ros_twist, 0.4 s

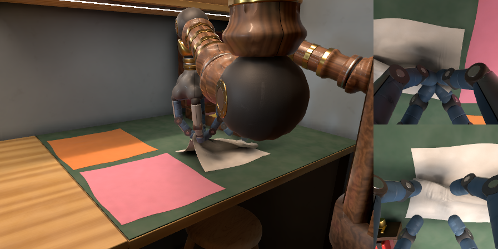R 457 -94 54, -3 7 -100, 57 82 4, 64, tips 0 -42 178, 42 0 178, 0 42 178, -42 0 178. L 430 74 71, -3 -12 -99, -82 57 -4, 5, tips 0 13 176, 10 1 174, 1 -11 174, -12 -2 175. Base. Camera -223 471 324, 85 -46 -28, -47 -88 3

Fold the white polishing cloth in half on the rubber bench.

right_twist: {linear: {x: 0.058, y: -0.002, z: -0.006}, angular: {x: 0.09, y: -0.17, z: 0.00}}
right_gripper: {position: 0.059}
right_thumb: {thumb_x: 0.000, thumb_y: 0.002, thumb_z: 0.002}
right_index: {index_x: 0.001, index_y: 0.000, index_z: 0.004}
right_middle: {middle_x: 0.000, middle_y: 0.001, middle_z: 0.004}
right_ring: {ring_x: -0.002, ring_y: 0.000, ring_z: 0.005}
left_twist: {linear: {x: 0.000, y: 0.000, z: 0.000}, angular: {x: 0.00, y: 0.00, z: 0.00}}
left_gripper: {position: 0.000}
left_thumb: {thumb_x: 0.000, thumb_y: 0.000, thumb_z: 0.000}
left_index: {index_x: 0.000, index_y: 0.000, index_z: 0.000}
left_middle: {middle_x: 0.000, middle_y: 0.000, middle_z: 0.000}
left_ring: {ring_x: 0.000, ring_y: 0.000, ring_z: 0.000}
cmd_vel: {linear: {x: 0.000, y: 0.000}, angular: {z: 0.000}}
